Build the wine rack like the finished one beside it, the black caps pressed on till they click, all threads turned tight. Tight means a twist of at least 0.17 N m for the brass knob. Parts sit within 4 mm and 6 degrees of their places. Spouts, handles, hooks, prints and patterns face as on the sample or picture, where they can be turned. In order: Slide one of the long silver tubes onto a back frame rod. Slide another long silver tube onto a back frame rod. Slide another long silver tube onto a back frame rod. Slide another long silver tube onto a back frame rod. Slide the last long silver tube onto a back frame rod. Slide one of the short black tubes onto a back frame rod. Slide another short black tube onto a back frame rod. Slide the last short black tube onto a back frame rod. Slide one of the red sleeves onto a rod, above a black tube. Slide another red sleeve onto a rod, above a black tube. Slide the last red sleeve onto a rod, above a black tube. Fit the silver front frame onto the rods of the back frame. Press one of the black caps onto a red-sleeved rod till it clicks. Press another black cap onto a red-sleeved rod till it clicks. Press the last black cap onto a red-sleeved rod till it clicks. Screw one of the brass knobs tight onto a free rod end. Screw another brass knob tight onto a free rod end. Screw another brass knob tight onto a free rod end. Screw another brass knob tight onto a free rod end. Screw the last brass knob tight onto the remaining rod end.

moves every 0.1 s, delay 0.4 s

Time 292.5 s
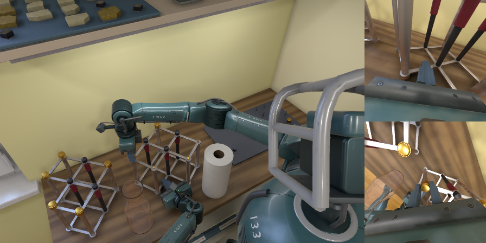C544 R453685397501600500508500600023e525641405 L477723397446529579582500557000e474677293

R499502502500559500500
R499502502500559500500
R499502502500559500500
R499502502500559500500
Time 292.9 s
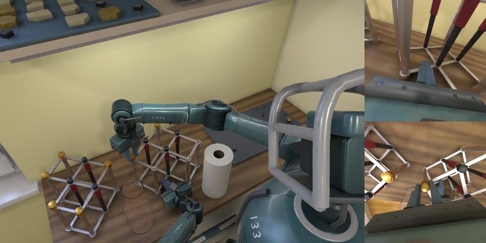C544 R453685397501600500579499561022e525643404 L477723397446529579582500557000e474677293

R499502502500559500500
R499502502500557500500
R500502502500552500500
R500502502500543500500
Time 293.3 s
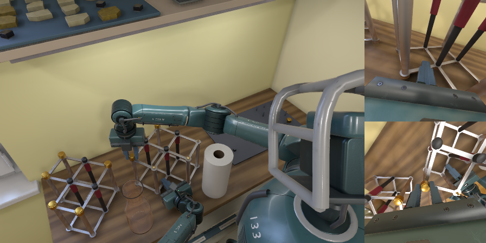C544 R453685397501600500598499482022e525645403 L477723397446529579582500557000e474677293

R500502502500525500500
R500502501500510500500
hold
hold
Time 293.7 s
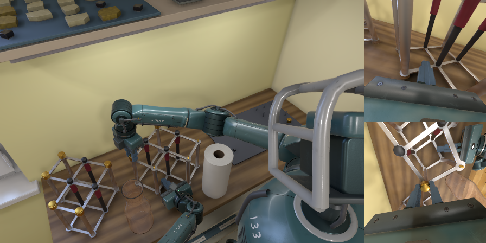C544 R453685397501600500558500419022e524647402 L477723397446529579582500557000e474677293

R500501502500499500513
R500501502500497500500
R500501502500486500500
R499500500500472500500
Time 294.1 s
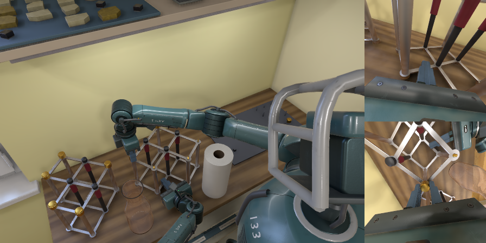C544 R453685397501600500545500411022e524647402 L477723397446529579582500557000e474677293

R499500500500458500500
R499500501500447500500
R499501501500443500500
R499500500500442500500
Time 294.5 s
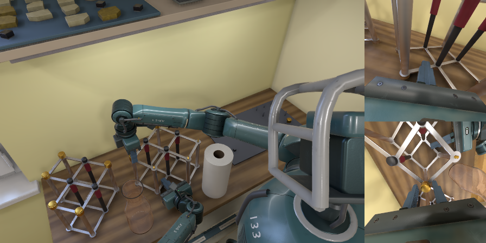C544 R453685397501600500556500417035e525646402 L477723397446529579582500557000e474677293

R499501500500441500500
R500501500500441500500e501498502
R500501501500441500500
R499501501500442500500
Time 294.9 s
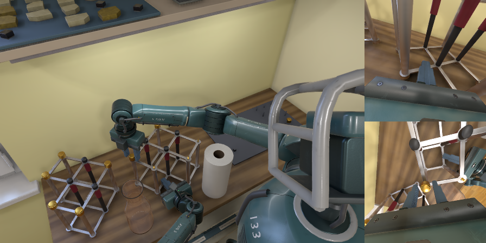C544 R453685397501600500597499477035e525644404 L477723397446529579582500557000e474677293

R499500501500441500500
R499501501500441500500
R500501501500441500500
R500501501500442500500
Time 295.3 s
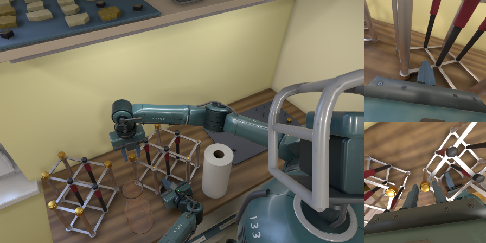C544 R453685397501600500582499557035e525642404 L477723397446529579582500557000e474677293

R499500500500442500500
R499501500500442499500
R499501500500441499500
R499501500500441500500
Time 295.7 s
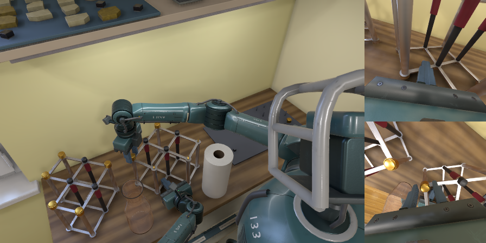C544 R453685397500600500513500599035e526640405 L477723397446529579582500557000e474677293

R499500501500441500500
R500501501500441500500e501500501
R500501501500442500500
R500501500500441500500
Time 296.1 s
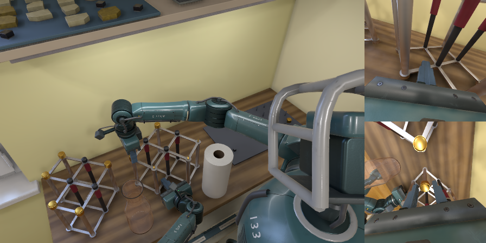C544 R453685397501600500436500576035e525638406 L477723397446529579582500557000e474677293

R499501501500441499500
R499501501500441499500
R499501501500442500500
R499500501500443500500
